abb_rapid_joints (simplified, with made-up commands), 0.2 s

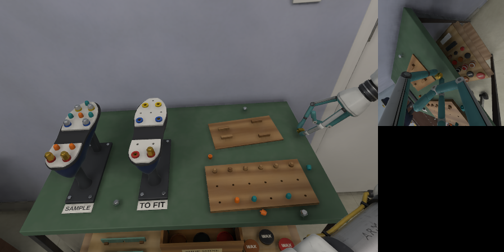R joints 117 68 -109 39 -44 96 -50, 654 -539 23, 13 59 -79, -91 -24 -34, 37, tips 0 -16 200, -38 -22 122, -11 9 199. Torso joints 128. Base. Camera 88 -177 590, 74 3 -67, -2 -100 -6
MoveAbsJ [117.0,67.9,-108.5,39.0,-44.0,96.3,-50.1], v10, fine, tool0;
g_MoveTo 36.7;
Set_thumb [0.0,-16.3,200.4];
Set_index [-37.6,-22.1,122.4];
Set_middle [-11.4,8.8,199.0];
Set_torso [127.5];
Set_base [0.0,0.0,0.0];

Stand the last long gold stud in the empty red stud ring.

MoveAbsJ [124.4,77.1,-105.3,61.4,-52.8,88.6,-45.0], v500, fine, tool0;
g_MoveTo 22.2;
Set_thumb [0.0,-14.0,199.7];
Set_index [-37.6,-22.1,122.9];
Set_middle [-8.4,5.0,197.8];
Set_base [0.1,0.1,0.0];
